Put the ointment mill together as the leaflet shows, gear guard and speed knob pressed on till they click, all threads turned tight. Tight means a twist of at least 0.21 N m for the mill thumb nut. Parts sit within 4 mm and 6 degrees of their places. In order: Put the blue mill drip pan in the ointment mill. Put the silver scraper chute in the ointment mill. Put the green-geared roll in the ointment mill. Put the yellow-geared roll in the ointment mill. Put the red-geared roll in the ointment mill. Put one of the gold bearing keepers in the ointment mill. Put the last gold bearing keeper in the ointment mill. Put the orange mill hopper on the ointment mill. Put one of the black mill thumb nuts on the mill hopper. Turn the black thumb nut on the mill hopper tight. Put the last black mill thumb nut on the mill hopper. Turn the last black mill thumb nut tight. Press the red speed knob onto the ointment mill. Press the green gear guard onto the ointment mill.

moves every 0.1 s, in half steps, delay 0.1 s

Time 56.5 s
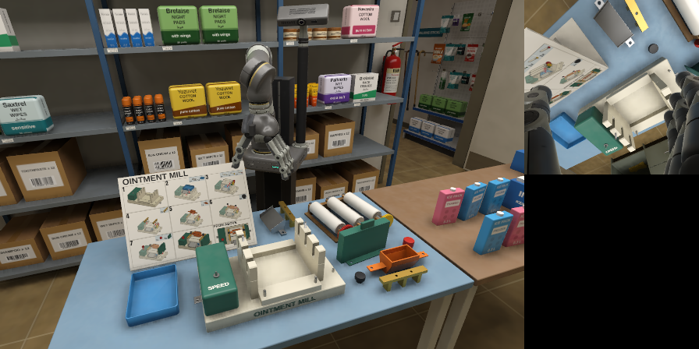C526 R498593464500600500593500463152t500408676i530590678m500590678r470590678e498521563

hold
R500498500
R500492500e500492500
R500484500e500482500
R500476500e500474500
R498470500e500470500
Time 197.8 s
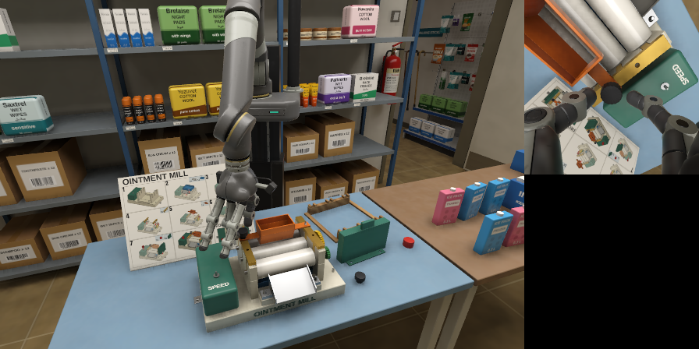C526 R484617414500600500466500406039t500468676i530624657m500530678r470624657e490469474

R502500500500498500500
hold
hold
R498500500500504498500t500504500m500496500
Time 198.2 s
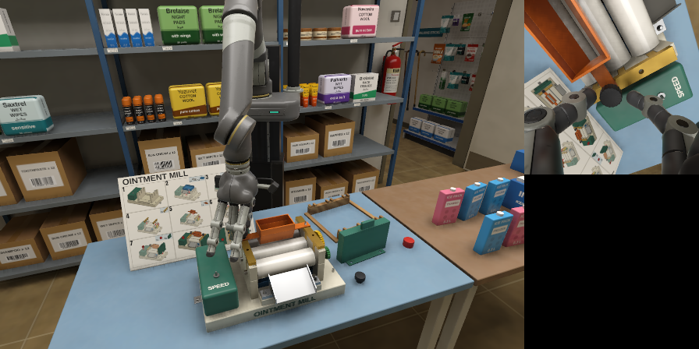C526 R484617414500600500469500405039t500468676i530624657m500530678r470624657e490470474

Rt500511500m500489500
R500500500500504500500t500505499i500499501m500492498r500499501
R500500500500504500500t500501500i500501499m500498500r500501500
R500500500500504500500t500503499i500501500m500496499
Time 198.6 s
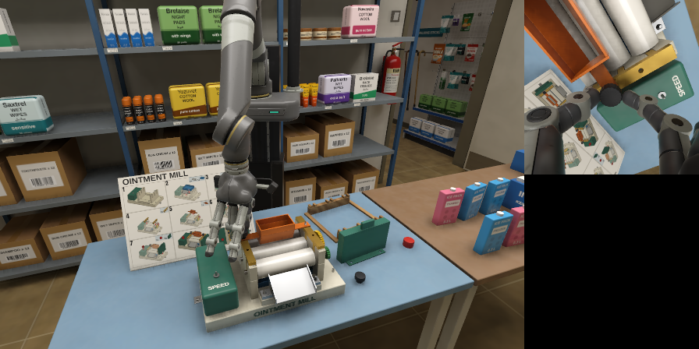C526 R484617414500600500466500406027t500473676i530624658m500523677r470624658e489470474

R500500500500512500500t500512497i500496504m500484495r500496503
R500500500500544500500t500519494i500493506m500472489r500493506
R502500500500576500500t500521492i500493506m500470486r500491507
R502500498500588500500t500521492i500492506r500493505
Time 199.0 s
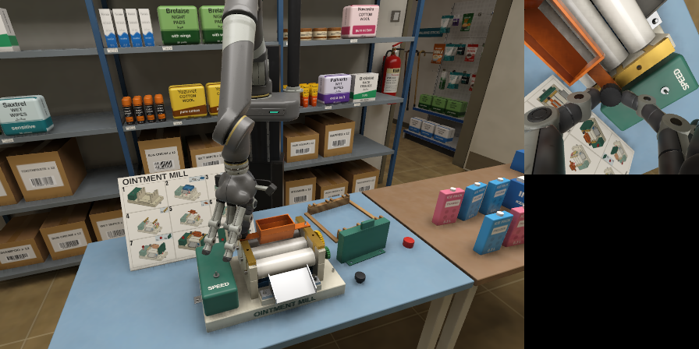C526 R483617414500600500445500416023t500474675i530619662m500521677r470617664e493470474

R504500498500592500500i500492506m500471487r500495503
R502498496500594500500i500492506r500499501
R502498496500588502500i500492505r500501499
R500498498500554502500i500492505
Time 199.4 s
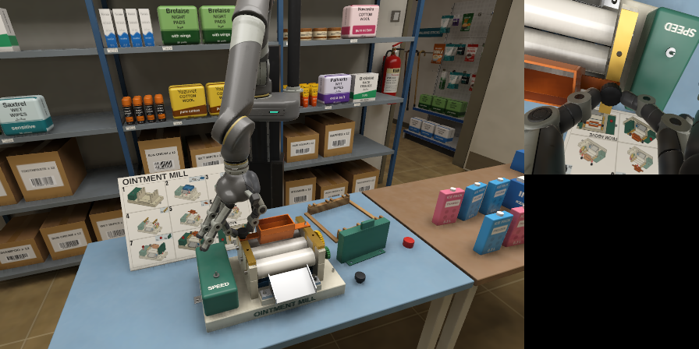C526 R484617414500600500404500471023t500474675i530611668m500521677r470606672e502471474

R500498498498520500500
Ri500494503
hold
R500500496t500516495m500477491r500504497
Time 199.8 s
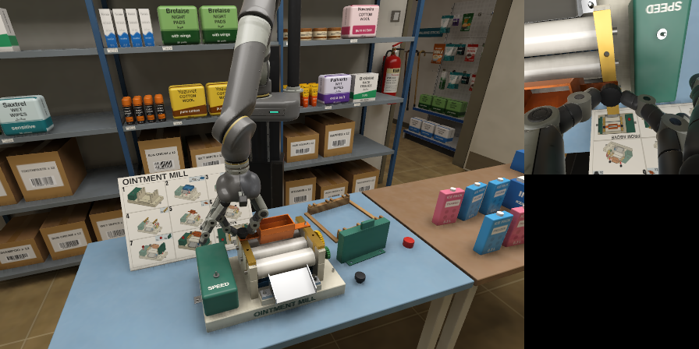C526 R484617414500600500401500486023t500474675i530602673m500521677r470603674e503471474

Rt500505499i500502499m500492498r500502499
Rt500499500i500504498m500501500r500501500
Rt500498500m500502500
R500500496t500497500m500503500
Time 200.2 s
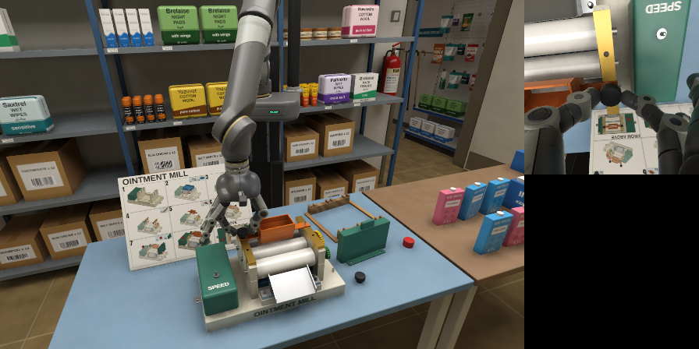C526 R484617414500600500401500486026t500472676i530603672m500522678r470602674e503471474

R500496498t500497500m500504500
R500488498t500494500i500510494m500507500r500511493
R494470486i500515490r500516489
R490456470500496500500t500498500i500514490r500514490
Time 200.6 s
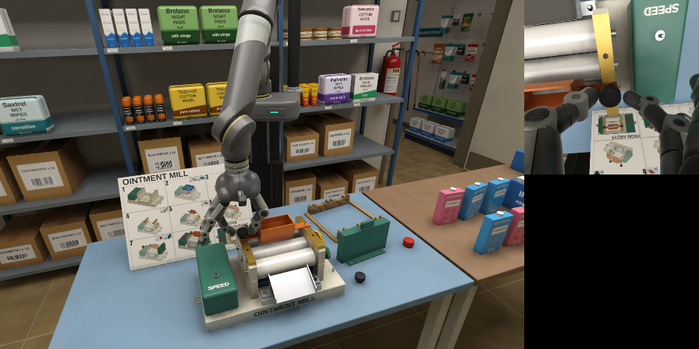C526 R484615413500600500401500487037t500468676i530610669m500528678r470609670e503470475

R500454458502474500500i500509492r500510492
R516462454502450500500i500507494
R542474460500436500500r500505495
R566486472500428500500i500503497r500505496
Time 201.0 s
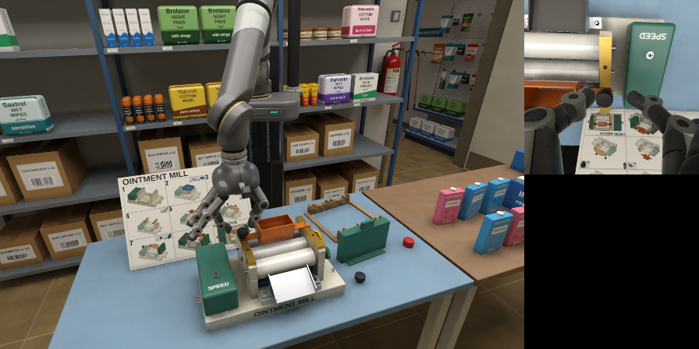C526 R485606404500600500408500461040t500467676i530623659m500530678r470620661e502469475

R580494486500426500500i500501499r500505496
R584500494500428500500r500503497
R582504502500428500500r500503497
R580508508500428500500
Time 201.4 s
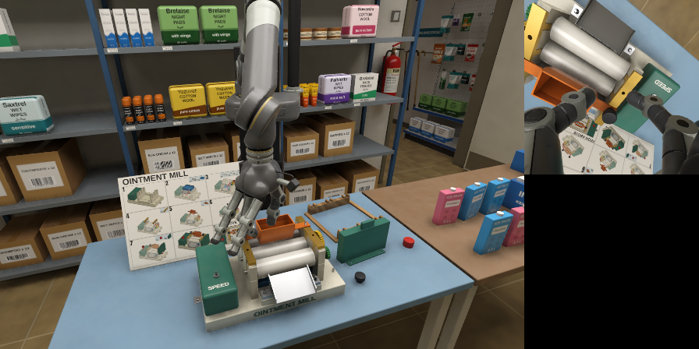C526 R503605401500600500444500417040t500467676i530625657m500530678r470623658e505470475

R580512514500428500500
R580516518500428500500
R578518520500428498500
R576520524500428498500
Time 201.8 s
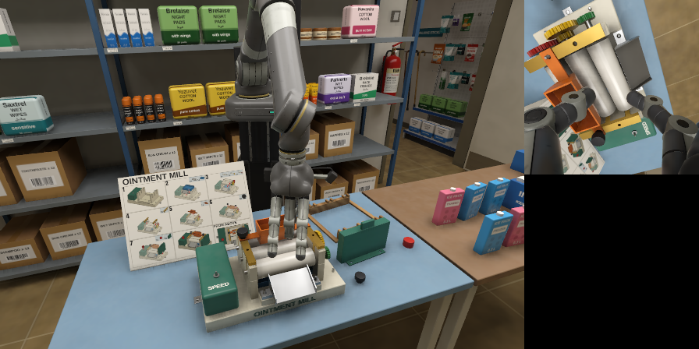C526 R521608404500600500497500400040t500467676i530625657m500530678r470625657e508471475

R574522526500428500500
R574524528500428500500
R574526528500428500500
R572530526500428500500
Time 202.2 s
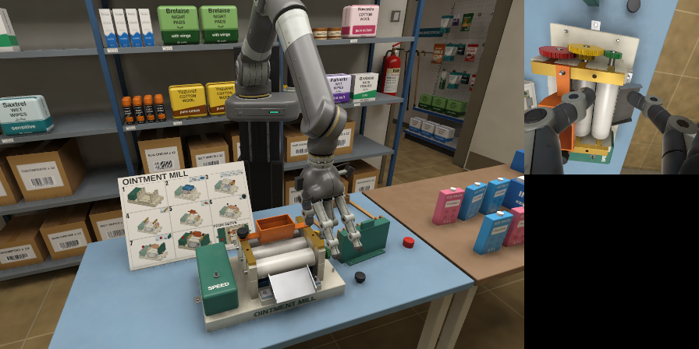C526 R538613410500600500552500415040t500467676i530625657m500530678r470625657e512474473

R570534526500428500500
R568536526500428500500
R566542520500428498500
R562548512500428498500
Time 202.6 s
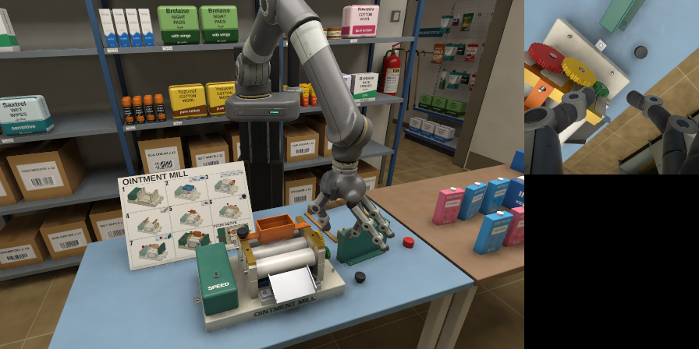C526 R554621415499600500590501456040t500467676i530625657m500530678r470625657e516481470

R552556498500428500500
R544562486500430500500
R532560482500436498500
R524552480498446498500
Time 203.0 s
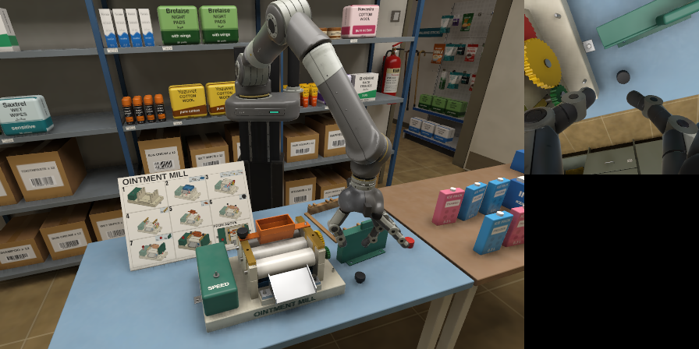C526 R565634414499600501599501510040t500467676i530625657m500530678r470625657e520496465

R518538484498458498500
R518526492498470498500
R510514496498484500500
hold
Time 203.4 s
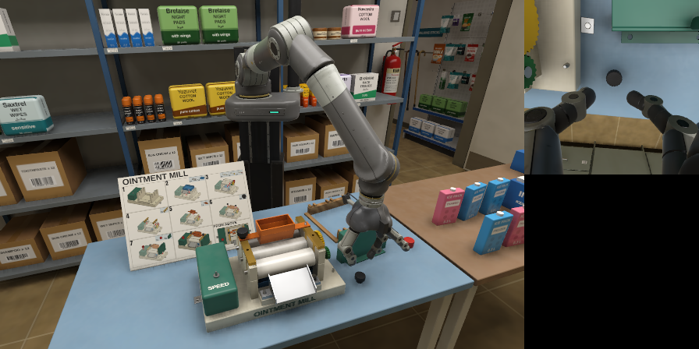C526 R569642411500600500592500539040t500467676i530625657m500530678r470625657e521504463

hold
hold
R500514502500510498500t500501500
R500532504500518498500
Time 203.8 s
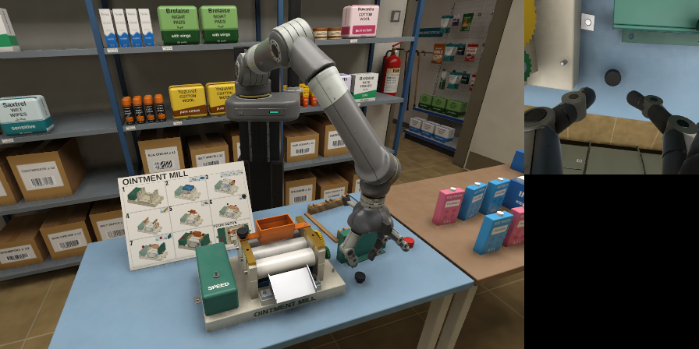C526 R569642411500600500592500538040t500467676i530625657m500530678r470625657e521504463

R500546504500524500500
R500552502500526500500
R500550502500518498500
R500540502
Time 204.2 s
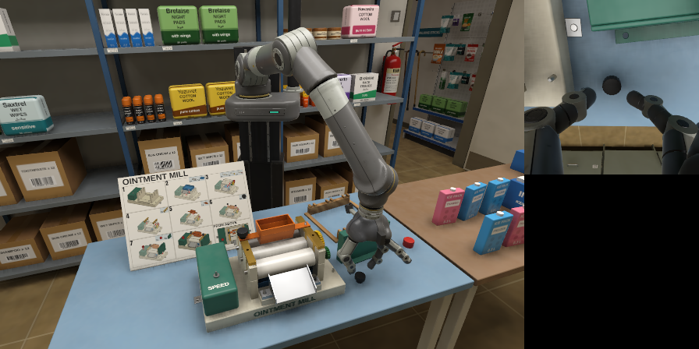C526 R569653412500600500598500521039t500467676i530625657m500530678r470625657e524513462

R500526500
R500514500
hold
hold
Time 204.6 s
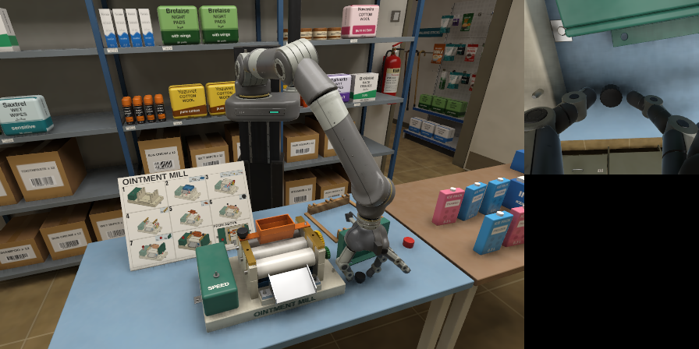C526 R569658412501600500598499520039t500467676i530625657m500530678r470625657e524516461

hold
Rt500509500m500492500
R500500500t500512500m500489500
Rt500504500m500497500
Rt500504499i500498502m500495499r500498502
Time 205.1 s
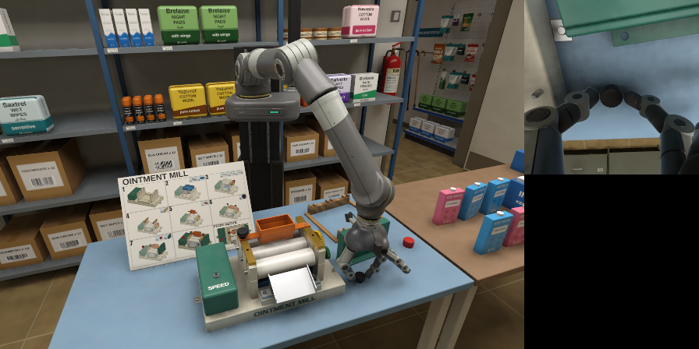C526 R569658412501600500598499520026t500474676i530625657m500524678r470625657e524516461

Rt500507497i500493506m500489496r500493506
Rt500511496i500493506m500482494
Ri500492506r500492506
Rt500511496i500492506m500483494r500492506
